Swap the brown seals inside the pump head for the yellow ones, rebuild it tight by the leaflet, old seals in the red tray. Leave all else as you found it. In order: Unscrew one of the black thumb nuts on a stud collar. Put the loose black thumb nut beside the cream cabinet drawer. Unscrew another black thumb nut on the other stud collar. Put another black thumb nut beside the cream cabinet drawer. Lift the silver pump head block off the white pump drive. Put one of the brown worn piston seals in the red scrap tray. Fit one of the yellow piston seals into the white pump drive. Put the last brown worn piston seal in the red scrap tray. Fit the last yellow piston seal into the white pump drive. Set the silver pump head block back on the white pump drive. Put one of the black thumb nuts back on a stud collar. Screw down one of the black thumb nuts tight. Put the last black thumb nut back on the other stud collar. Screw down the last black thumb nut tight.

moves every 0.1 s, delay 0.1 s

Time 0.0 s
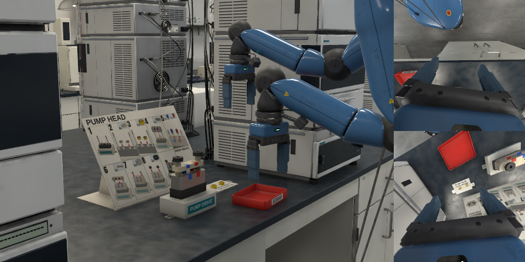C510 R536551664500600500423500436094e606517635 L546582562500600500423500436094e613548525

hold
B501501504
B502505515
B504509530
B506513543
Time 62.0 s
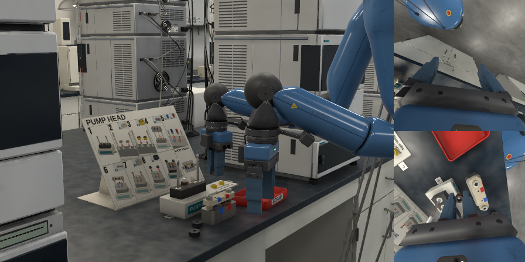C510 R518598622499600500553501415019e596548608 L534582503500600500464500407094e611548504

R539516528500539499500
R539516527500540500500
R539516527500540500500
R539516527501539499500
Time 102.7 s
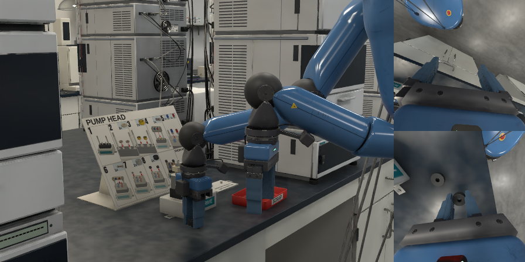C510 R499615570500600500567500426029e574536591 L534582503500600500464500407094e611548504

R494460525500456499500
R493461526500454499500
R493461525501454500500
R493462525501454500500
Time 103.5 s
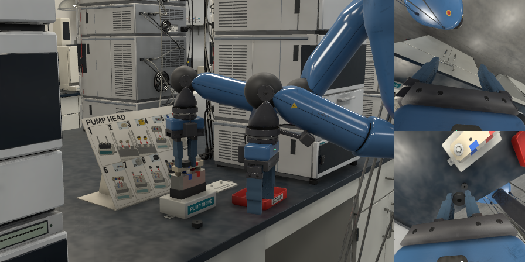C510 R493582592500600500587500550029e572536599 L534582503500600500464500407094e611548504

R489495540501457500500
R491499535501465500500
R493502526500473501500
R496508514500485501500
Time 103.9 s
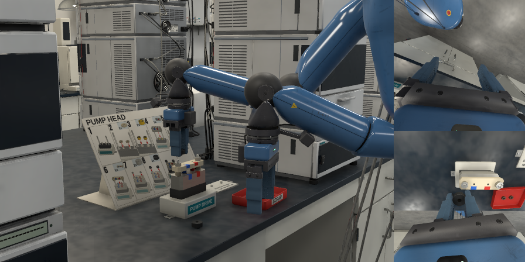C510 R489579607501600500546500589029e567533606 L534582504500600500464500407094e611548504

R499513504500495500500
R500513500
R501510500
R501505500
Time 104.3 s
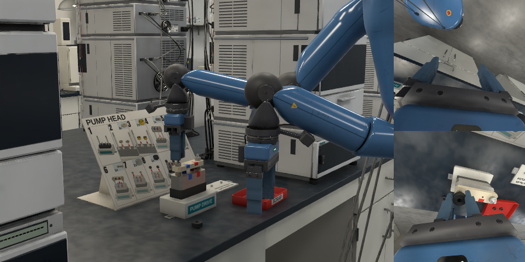C510 R488583612500600500528500596029e567532608 L534582504500600500464500407094e611548504

hold
hold
R500502500500523500500
R500502500500546500500
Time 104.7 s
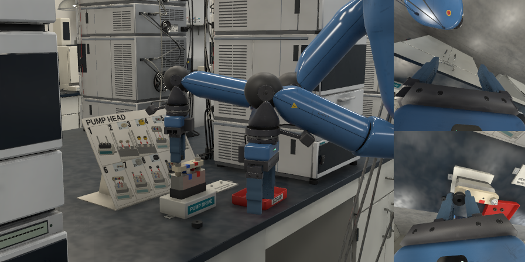C510 R488584612500600500528500596029e567532608 L534582503500600500464500407094e611548504

R500502500500554500500
R500502500500556500500
R500502500500556500500
R501502500500555500500
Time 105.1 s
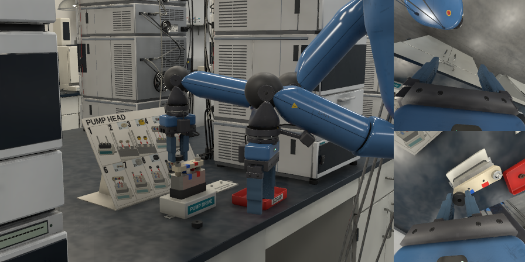C510 R488584612500600500591500541029e567532608 L534582503500600500464500407094e611548504

R501502500500555500500
R501502500500556500500
R501502500500556500500
R501502500500556500500
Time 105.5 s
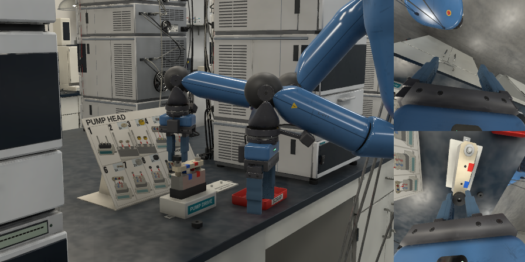C510 R488584612500600500596500470029e567533608 L534582503500600500464500407094e611548504

R501502500500556500500
R501502500500555500500
R501502500500555500500
R501502500500556500500
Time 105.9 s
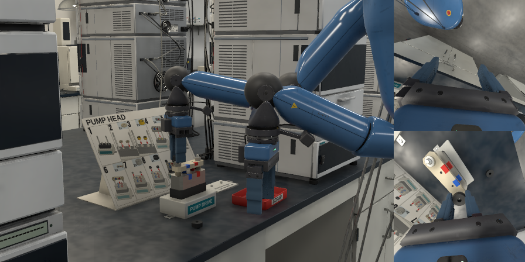C510 R488584612500600500533500406029e567533608 L534582503500600500464500407094e611548504

R501502500500556500500
R501502500500556500500
R501502500500556500500
R501502499500556500500
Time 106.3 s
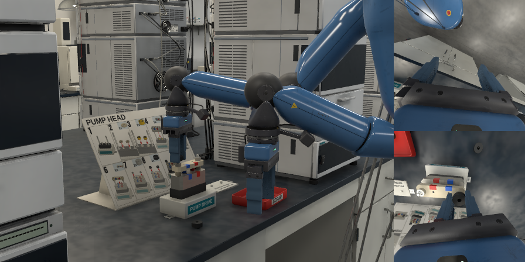C510 R488584612500600500451500413029e567533608 L534582503500600500464500407094e611548504

R501502499500555500500
R501502499500555500500
R501502499500556500500
R501502500500556500500
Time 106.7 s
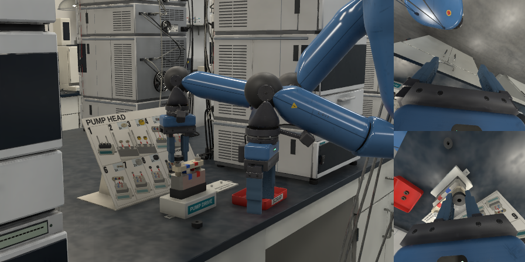C510 R488584612500600500405500467029e567533607 L534582504500600500464500407094e611548504

R500502500500555500500
R500502500500555500500
R500502500500556500500
R500502500500556500500
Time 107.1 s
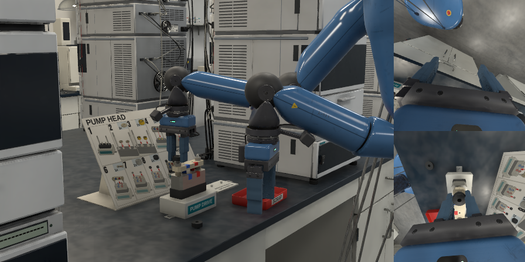C510 R488584612500600500412500548029e567532607 L534582503500600500464500407094e611548504

R500502500500556500500
R500502500500552500500
R500502500500532500500
R500502500500512500500
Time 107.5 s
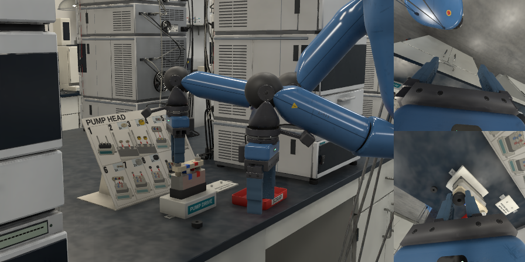C510 R488585612500600500480500598029e567532608 L534582503500600500464500407094e611548504

hold
hold
R500500500
hold
hold
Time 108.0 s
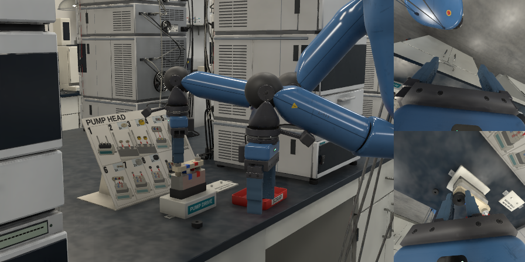C510 R488585612500600500485500599029e567532608 L534582503500600500464500407094e611548504

hold
R500501500500500500510
R500502500500496500507
R500502500500475500500
R500501499500453500500
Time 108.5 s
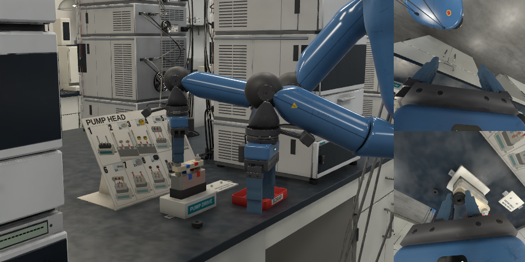C510 R488585612500600500483500598033e567532608 L534582503500600500464500407094e611548504

R500500499500443500500
R501500500500441500500
R501499500500441500500
R500499500500442500500
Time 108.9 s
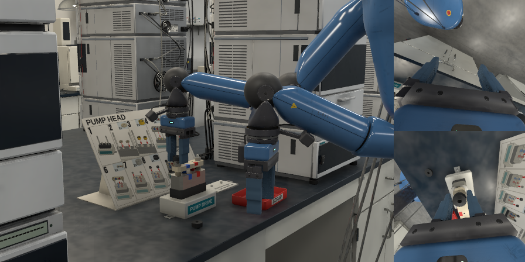C510 R488585612500600500417500556036e567533607 L534582503500600500464500407094e611548504

R500500500500442500500
R500500500500441500500
R500500500500441500500
R500500500500441500500
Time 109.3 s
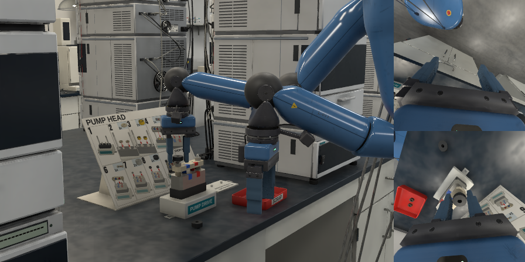C510 R488585612500600500402500482036e567533607 L534582503500600500464500407094e611548504

R500499500500441500500
R500499500500442500500
R500500500500442500500
R500500501500441500500
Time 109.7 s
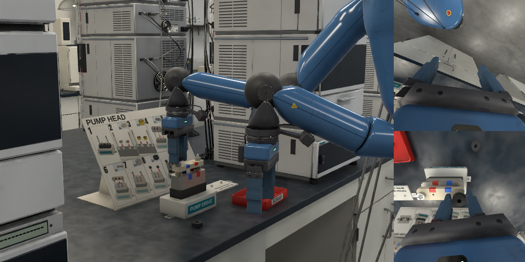C510 R488585612500600500463500407036e567533607 L534582503500600500464500407094e611548504

R500500501500441500500
R500500500501441500500
R500500500501442500500
R501499499500442500500
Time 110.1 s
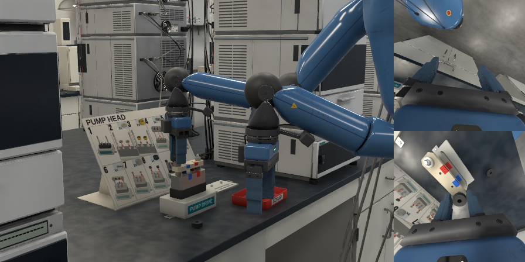C510 R488585612500600500550500413036e567533607 L534582503500600500464500407094e611548504

R501499500500441500500
R500500500500441500500
R500500500500441500500
R500500500501445500464
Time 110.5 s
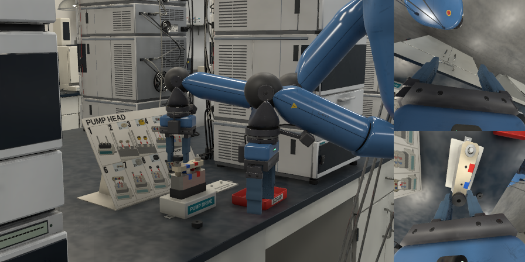C510 R488585612500600500599500484036e567533608 L534582503500600500464500407094e611548504

R500500500501467500500
R500500500500493500500
R500499500500523500500
R500499500500547500500
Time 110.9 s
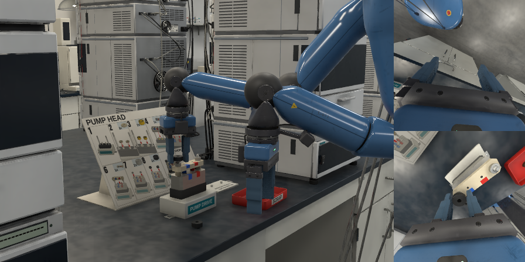C510 R488585612500600500594500534029e567533607 L534582503500600500464500407094e611548504

R500499500500557500500
R501499500500558500500
R501500500500559500500
R501500500500559500500
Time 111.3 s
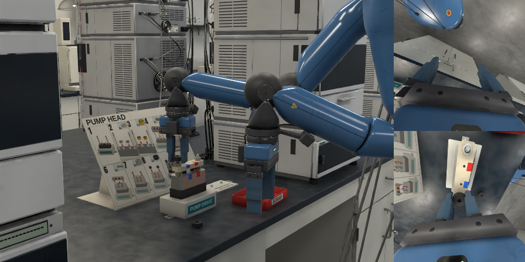C510 R488585612500600500590500457028e567533607 L534582503500600500464500407094e611548504

R501500500500559500500
R501500500500559500500
R501500500500559500500
R501500500500558501500
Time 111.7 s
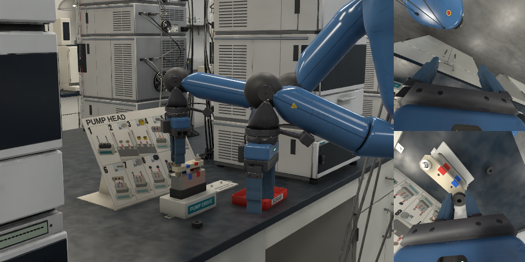C510 R488585612500600500533500406028e567532607 L534582503500600500464500407094e611548504

R501500500500558501500
R501500500500559500500
R501500500500559500500
R501500500500559500500
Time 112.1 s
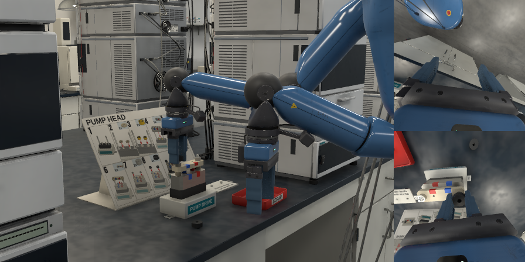C510 R488585612500600500438500422028e567533607 L534582503500600500464500407094e611548504

R501500500500559500500
R501500500500558500500
R501500500500559500500
R500500500500559500500
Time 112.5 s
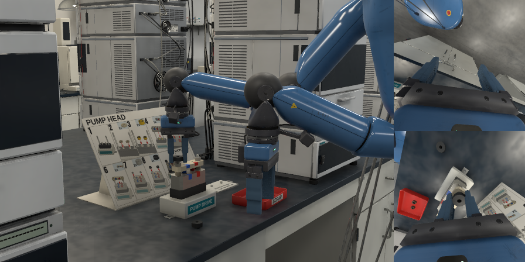C510 R488585612500600500400500500028e567533607 L534582503500600500464500407094e611548504

R500500500500559500500
R500500500500558501500
R500500500500559501500
R500500500500555500500
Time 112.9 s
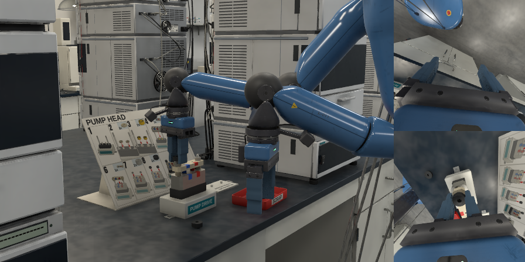C510 R488585612500600500437500578028e567533608 L534582503500600500464500407094e611548504

R500500500500534500500
hold
R500499500500502500500
hold
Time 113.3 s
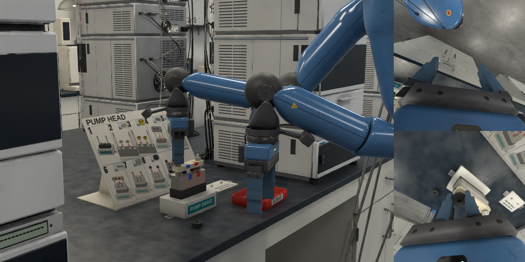C510 R488585612500600500485500599028e567533608 L534582503500600500464500407094e611548504

hold
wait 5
R500499500500500500510
R500499500500495500508
R500499500500475500500
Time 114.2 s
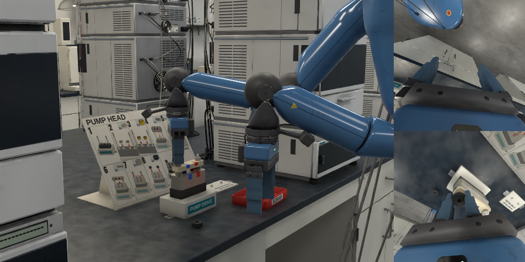C510 R488585612500600500484500599028e567533608 L534582503500600500464500407094e611548504

R500499500500453500500
R500499500501443500500
R500500500500442500500
R500500499500441500500
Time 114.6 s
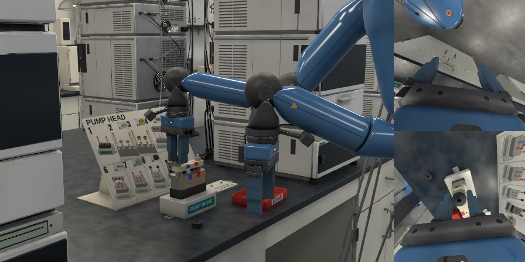C510 R488585612500600500424500565036e567533607 L534582503500600500464500407094e611548504

R500500500500441500500
R501500500500441500500
R501499500500442500500
R500500500500442500500
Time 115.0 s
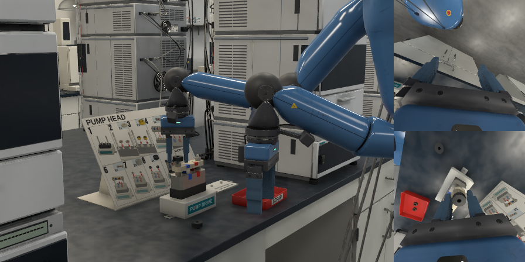C510 R488585612500600500402500482036e567533607 L534582503500600500464500407094e611548504

R500500500500441500500
R500499500500441500500
R500500500500441500500
R500500500500441500500
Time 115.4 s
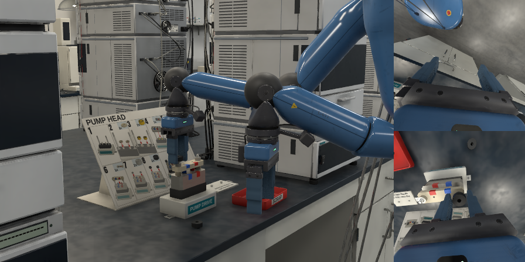C510 R488585612500600500453500412036e567533607 L534582503500600500464500407094e611548504

R500500500501442500500
R500499500501442500500
R501499500500441500500
R501500500500441500500
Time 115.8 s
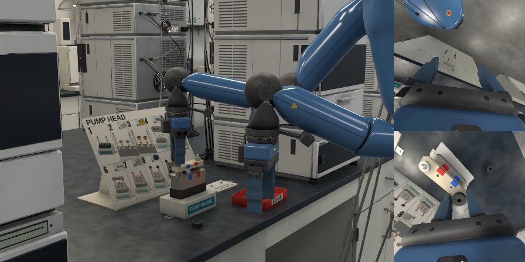C510 R488585612500600500539500408036e567533607 L534582503500600500464500407094e611548504

R500500500500442500500
R500500500500442500500
R500500500501441500500
R500500500501441500500
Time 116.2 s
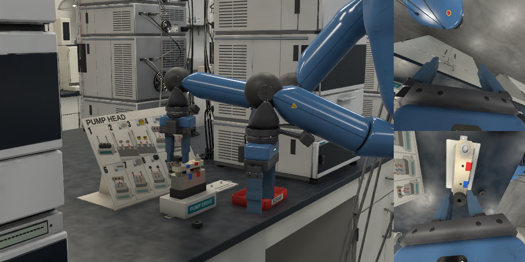C510 R488585612500600500596500473036e567533608 L534582503500600500464500407094e611548504

R500499500500445500464
R500499500500466500500
R500500500500493500500
R500500500500524500500
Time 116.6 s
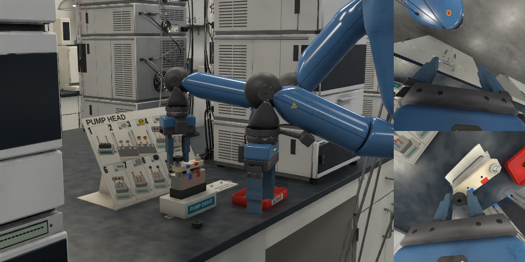C510 R488585612500600500594500535033e567533607 L534582503500600500464500407094e611548504

R500500500500547500500
R500500500500557500500
R500500500500559500500
R500500500500559500500
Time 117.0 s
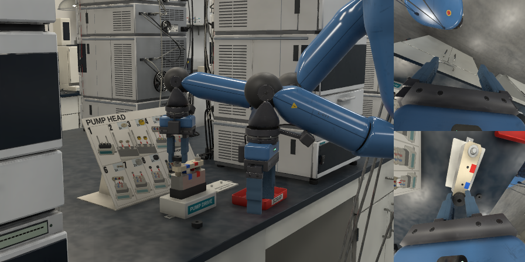C510 R488585612500600500597500478028e567533607 L534582503500600500464500407094e611548504

R500500500500558500500
R500500500500559500500
R500500500500559500500
R500500500500559500500
